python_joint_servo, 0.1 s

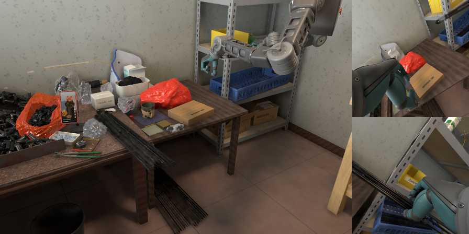R joints -10 37 -45 133 -46 -101 87, 358 -251 895, 31 -30 -90, 67 -61 43, 25, tips 15 24 124, 20 64 125, 4 64 125, -13 64 121. L joints -4 57 -14 119 51 -55 2, 450 283 889, 0 0 -100, -86 50 0, 16, tips 17 -25 106, 17 -68 108, 6 -44 74, -10 -41 66. Torso joints 406. Base. Camera -117 1702 1410, 43 -78 -46, -88 -48 1
right.servo_j([-0.176, 0.649, -0.781, 2.317, -0.798, -1.769, 1.515])
right.gripper.move(0.025)
right.move_thumb(0.015, 0.024, 0.124)
right.move_index(0.020, 0.064, 0.125)
right.move_middle(0.004, 0.064, 0.125)
right.move_ring(-0.013, 0.064, 0.121)
left.servo_j([-0.069, 0.989, -0.252, 2.082, 0.895, -0.956, 0.034])
left.gripper.move(0.016)
left.move_thumb(0.017, -0.025, 0.106)
left.move_index(0.017, -0.068, 0.108)
left.move_middle(0.006, -0.044, 0.074)
left.move_ring(-0.010, -0.041, 0.066)
torso.move(0.406)
base.move(0.000, 0.000, 0.000)

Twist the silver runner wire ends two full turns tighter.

right.servo_j([-0.173, 0.646, -0.782, 2.315, -0.798, -1.771, 1.513])
right.gripper.move(0.010)
right.move_thumb(0.015, 0.045, 0.119)
right.move_index(0.020, 0.053, 0.122)
right.move_middle(0.004, 0.058, 0.123)
right.move_ring(-0.013, 0.063, 0.121)
left.servo_j([-0.068, 0.990, -0.251, 2.080, 0.898, -0.954, 0.031])
left.move_thumb(0.017, -0.025, 0.107)
left.move_middle(0.007, -0.044, 0.073)
left.move_ring(-0.010, -0.040, 0.065)
base.move(-0.016, -0.027, -0.045)
